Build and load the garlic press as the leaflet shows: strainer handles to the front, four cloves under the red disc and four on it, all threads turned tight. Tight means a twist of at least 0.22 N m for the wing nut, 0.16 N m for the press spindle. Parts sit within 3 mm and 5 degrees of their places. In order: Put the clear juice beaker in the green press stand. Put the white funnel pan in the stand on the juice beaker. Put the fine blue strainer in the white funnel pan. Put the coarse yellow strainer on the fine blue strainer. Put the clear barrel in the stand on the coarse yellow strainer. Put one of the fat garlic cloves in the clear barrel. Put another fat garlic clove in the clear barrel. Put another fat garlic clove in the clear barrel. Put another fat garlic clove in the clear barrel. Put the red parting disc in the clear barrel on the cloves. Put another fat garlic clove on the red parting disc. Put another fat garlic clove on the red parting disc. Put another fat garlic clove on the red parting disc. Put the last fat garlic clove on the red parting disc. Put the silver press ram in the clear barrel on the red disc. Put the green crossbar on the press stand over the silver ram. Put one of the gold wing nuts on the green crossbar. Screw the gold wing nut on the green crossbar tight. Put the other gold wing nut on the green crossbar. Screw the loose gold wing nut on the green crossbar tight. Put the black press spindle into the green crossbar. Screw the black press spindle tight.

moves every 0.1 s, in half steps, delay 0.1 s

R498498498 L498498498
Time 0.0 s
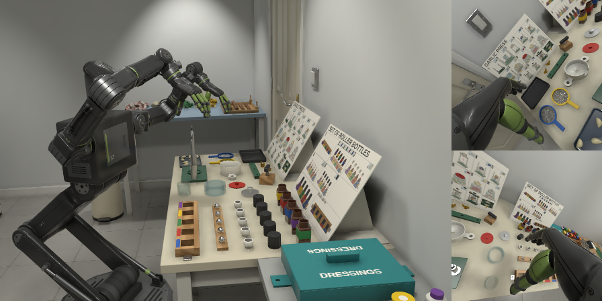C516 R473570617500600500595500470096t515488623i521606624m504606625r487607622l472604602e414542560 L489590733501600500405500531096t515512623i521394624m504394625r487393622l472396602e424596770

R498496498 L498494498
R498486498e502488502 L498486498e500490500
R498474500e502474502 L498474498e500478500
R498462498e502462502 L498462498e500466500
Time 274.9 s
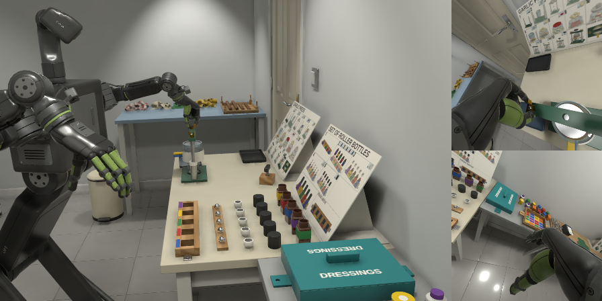C516 R441572437500600500598500482096t515488623i521606624m504606625r487607622l472604602e352556426 L466596689499600500421499438009t517470625i515435626m506456574r490460566l479461560e373565686

L502498502501596496500
L502498502499598496500e510510502
L502498502498598498500
L502498502498596498500t499495499i501504499m500500499r500500499l500500499e547502511
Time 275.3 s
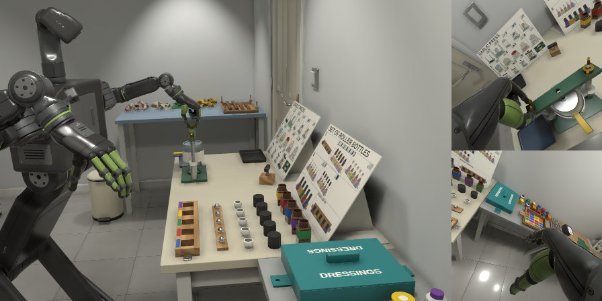C516 R442572437500600500598500482096t515488623i521606624m504606625r487607622l472604602e352556426 L466596689499600500400499506008t517470624i515437625m506456574r490460566l479461560e370567685

L504498503500590500500t499491498i501508498m500500497r500500497l500500497
L504498501500582500500t499488497i502511497l501500497
L502498498498566500500t498490497i501509497m500500497r500500497
L502498500498552500500t498492498i501507498m500500497r500500497l501499498
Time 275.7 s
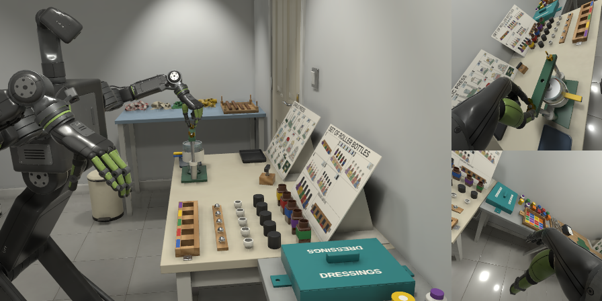C516 R442572437500600500598500482096t515488623i521606624m504606625r487607622l472604602e352556426 L466596689500600500426500567005t518468624i516439625m506456572r490460564l479461557e381566688

L502498500500544500500t497495499i500505499m500500497r500500497l501499498
L502498498502542502500t497496499i501504499m500500497r500500497l500500498
L502498498500542502500t496498499i501503499m500500497r500499498l500500498
L502500500500544502500t496499499i500502499
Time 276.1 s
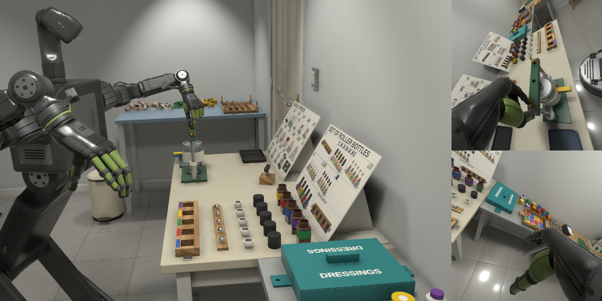C516 R442572437500600500598500482096t515488623i521606624m504606625r487607622l472604602e352556426 L466596689501600500453500589005t520467624i515439625m507456568r490460561l479460555e389562689

L500500498500542500500t495499500i500501500m500500501r499499500l500500501
L500498498500542500500r499499502
L500498500502542502500t495496499i501505499
L500500498502542502500t495498499i501504499r500499500
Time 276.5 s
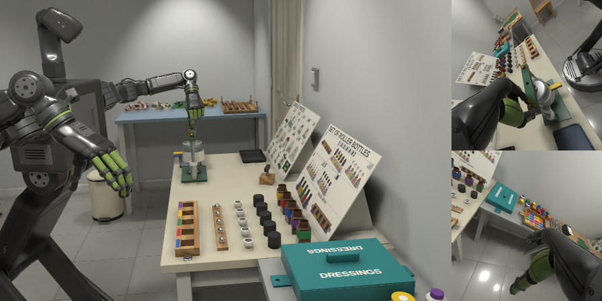C516 R442572437500600500598500482096t515488623i521606624m504606625r487607622l472604602e352556426 L466596689501600499483501599006t521467624i515437625m507456568r490459560l479460555e397558689

L500500498500532500500
L498498500500522500500t493500500i500503500m500500501r500500501
L498498500500516500500t492500500i500502500l500500501
L498498500500516500500t492501500m500500502r500501502
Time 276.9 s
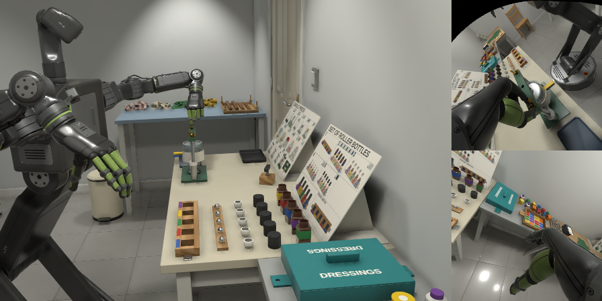C516 R442572437500600500598500482096t515488623i521606624m504606625r487607622l472604602e352556426 L466596689500600500507500600005t523467624i515437625m507456568r490459561l479460555e403555689

L498500500500516500500i500502499l501500502
L498500500502516500500m500500502r500500502
L498498500502516500500
L498498500500494500500m500500502r500500501
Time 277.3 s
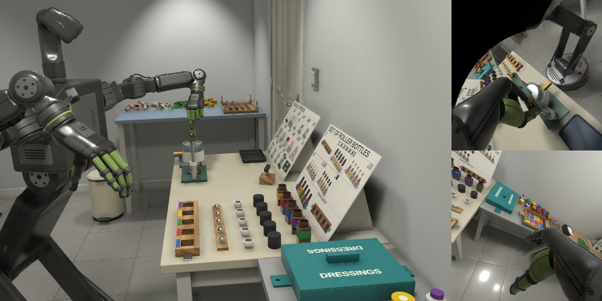C516 R442572437500600500598500482096t515488623i521606624m504606625r487607622l472604602e352556426 L466596689500600500517500599006t523467624i515436625m507456570r490459563l479460557e405554688

hold
L498498500l500501501
hold
hold
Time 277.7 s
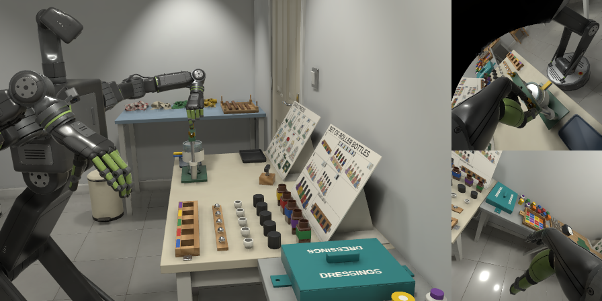C516 R442572437500600500598500482096t515488623i521606624m504606625r487607622l472604602e352556426 L466596689500600499514500599006t522467624i515436625m507456572r490459564l479461558e405555689

L500498500500468500500t493502501i500502500
L500494500500438500500t493503501i500501500m499500501r500500501
L500476500498454500500t494504500i500498500m499500502r500500502l500500501
L500460498498484500500t497504500
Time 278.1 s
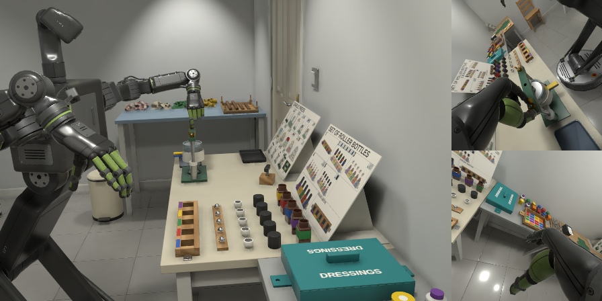C516 R442572437500600500598500482096t515488623i521606624m504606625r487607622l472604602e352556426 L466595689500600500486500599008t517469625i515437626m506456573r490459565l479461558e399557689

L502470498t498503500m500500501
Lt499501500
hold
hold
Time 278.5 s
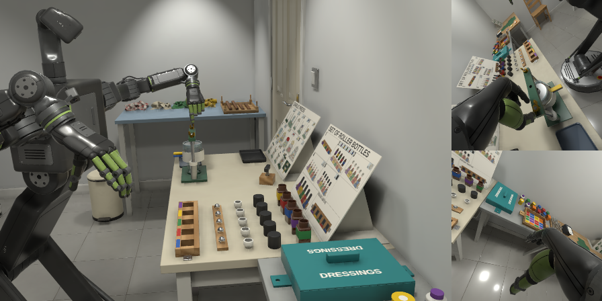C516 R442572437500600500598500482096t515488623i521606624m504606625r487607622l472604602e352556426 L466590689500600499484501599011t515472625i515435625m506456574r490459566l478461559e398557689

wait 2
L500498498t500501500i500497501m500500501
Lt500510501i500487502m499499509
Lt500524502i502475502m499491531
Lt500533500i505467499m498463547
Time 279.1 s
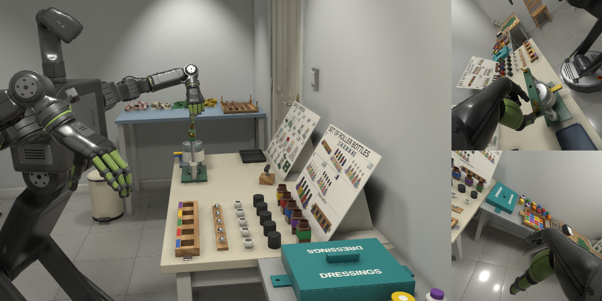C516 R442572437500600500598500482096t515488623i521606624m504606625r487607622l472604602e352556426 L466590689500600499484501599021t515477625i515427627m506456580r490459566l478461559e398557689

Lt501529498i506473497m500441539
Lt500519497i505484497m501447519
Li504494498m502473502
Lm501490499
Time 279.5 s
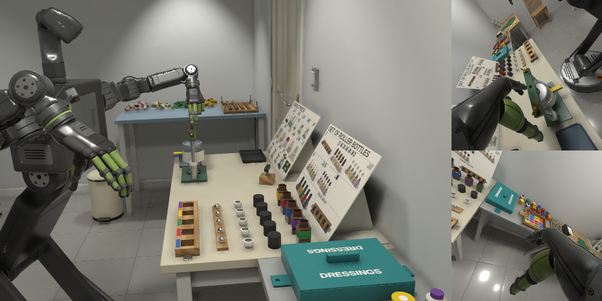C516 R442572437500600500598500482096t515488623i521606624m504606625r487607622l472604602e352556426 L466590689500600499484501599096t515511623i522396625m505399626r490459566l478461559e398557689

hold
L509488495500496500500t500485502i501510500m500512500
L522470485500490500500t500485502m500512500
L551476471502480500500i500509499m500512500
